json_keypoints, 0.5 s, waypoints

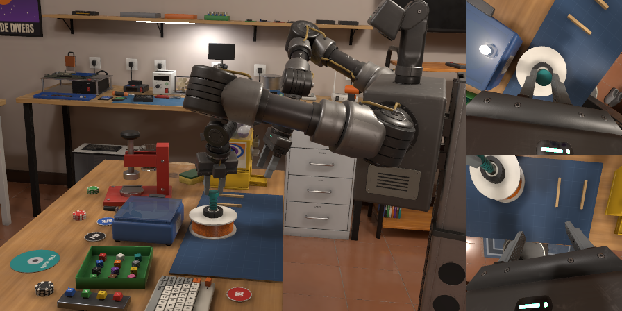R 442 -89 155, 31 14 -94, 55 -83 5, 80. L 534 95 131, 20 -28 -94, -81 -59 0, 30. Camera -10 1337 643, 35 -89 -29, -93 -37 3
{"right": {"points": [404.8, -106.7, 267.4, 414.3, -48.0, 151.8, 469.5, -130.9, 157.3]}, "left": {"points": [509.9, 128.0, 243.9, 513.7, 80.2, 131.2, 553.8, 109.5, 131.0]}}

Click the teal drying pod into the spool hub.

{"right": {"points": [404.8, -106.7, 267.3, 414.2, -48.0, 151.8, 469.5, -130.9, 157.2]}, "left": {"points": [509.8, 127.8, 208.3, 517.6, 83.0, 95.5, 549.6, 106.3, 95.4]}}
